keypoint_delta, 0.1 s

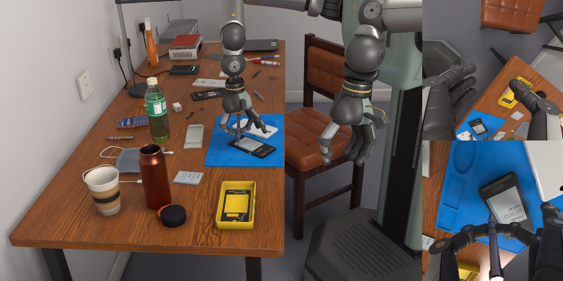R 33 710 1280, 3 100 -6, 92 0 39, 5, tips 0 -13 129, 23 81 144, 0 10 131, -23 81 144. L 245 553 862, -16 98 -8, -90 -18 -40, 52, tips 0 36 145, 23 -34 146, 0 -34 146, -23 -34 146. Base. Camera 770, -4 49 87, 100 8 0

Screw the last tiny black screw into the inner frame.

R505502499495500511488499486t500521483i500501499m500467468r500501500 L500500500504501502496499499t500500500i500500500m500500500r500500500 B500500500
